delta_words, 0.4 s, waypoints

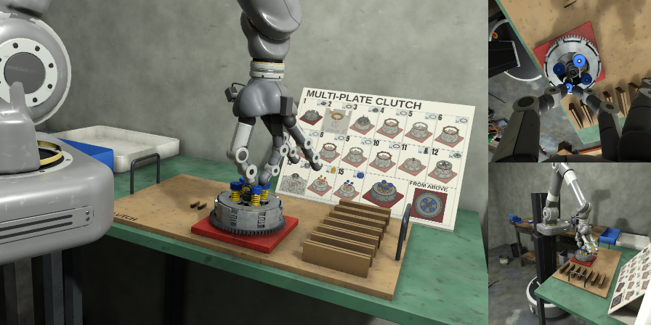R 43 226 784, 0 100 0, 78 0 63, 6, tips 0 -16 176, 30 124 158, 0 14 178, -30 124 157. Camera 360, 2 25 97, 100 -7 0

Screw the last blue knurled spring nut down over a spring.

R left 3 away 1 ccw 48t500500500i500500500m500500500r500499501
